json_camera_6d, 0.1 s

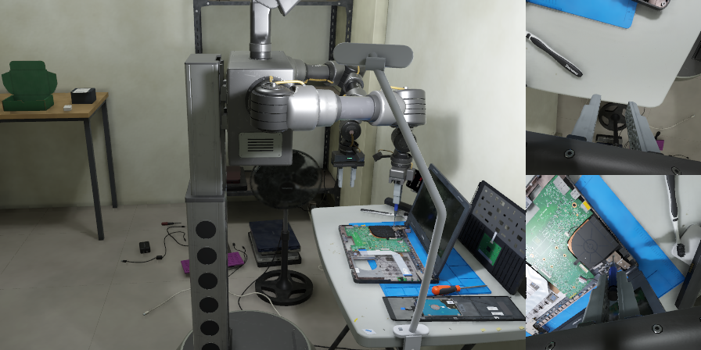R 448 80 1675, 0 93 36, 45 -32 84, 11. L 304 31 1835, -1 93 36, -100 2 -8, 33. Base. Camera 803, 1 -93 -36
{"right": {"position": [0.448, 0.080, 1.675], "rotation": [-0.894, -0.162, 0.418, 0.448, -0.316, 0.836], "gripper": 0.011}, "left": {"position": [0.304, 0.031, 1.835], "rotation": [0.080, 0.361, -0.929, -0.997, 0.024, -0.076], "gripper": 0.033}, "base": [0.000, 0.000, 0.000]}

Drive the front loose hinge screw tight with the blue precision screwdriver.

{"right": {"position": [0.449, 0.082, 1.676], "rotation": [-0.542, -0.308, 0.782, 0.841, -0.192, 0.507], "gripper": 0.000}, "left": {"position": [0.305, 0.031, 1.836], "rotation": [0.079, 0.361, -0.929, -0.997, 0.023, -0.076], "gripper": 0.033}, "base": [0.000, 0.000, 0.000]}
